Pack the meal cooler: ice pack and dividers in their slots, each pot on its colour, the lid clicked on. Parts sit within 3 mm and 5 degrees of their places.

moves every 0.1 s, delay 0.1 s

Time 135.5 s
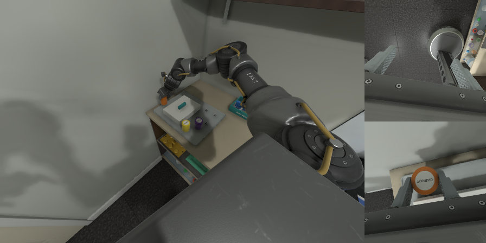C550 R468630418460583540571500570049e548549367 L383569230500600500583500556110e439463234 E466550

R565481504500508500500e556486495
R569491504500508500500e557494492
R570497504500509500500
R570499505500510500500
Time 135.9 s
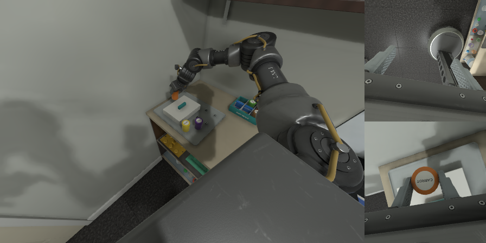C550 R491622419465583544578500563049e568542365 L383569230500600500583500556110e439463234 E466550

R570500504500511499500
R570499504500512499500
R569499503500512500500
R570500504500513500500e543504478
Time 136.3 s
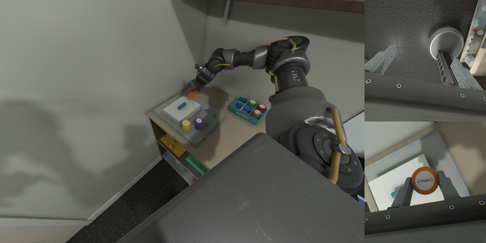C550 R519622421472583549586499551049e590543358 L383569230500600500583500556110e439463234 E466550

R570500504500512500500e541505476
R569499504500512500500e538505475
R569500503500512500500
R569499504500512500500
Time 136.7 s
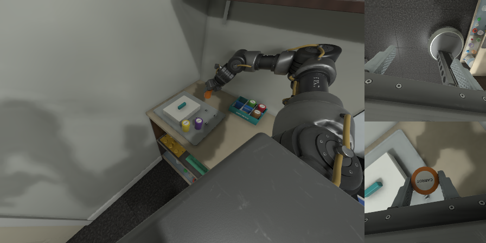C550 R548622422480583553594500535049e607546348 L383569230500600500583500556110e439463234 E466550

R570500504500511500500
R569499504500510500500
R569500503500509499500
R569499503500509499500
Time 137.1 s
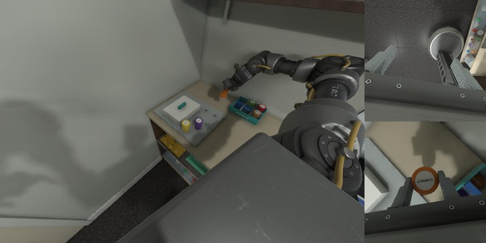C550 R572622424487583555597500522049e619550337 L383569230500600500583500556110e439463234 E466550

R567500503500507499500
R561499503500506500500
R549502502
R534503502
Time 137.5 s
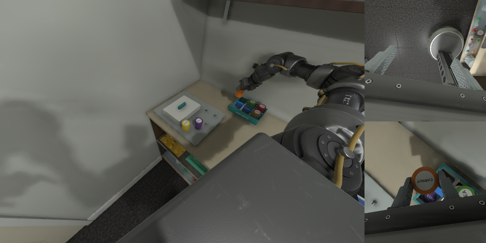C550 R602622425494583555599500511049e626553329 L383569230500600500583500556110e439463234 E466550

R518503501
hold
hold
hold
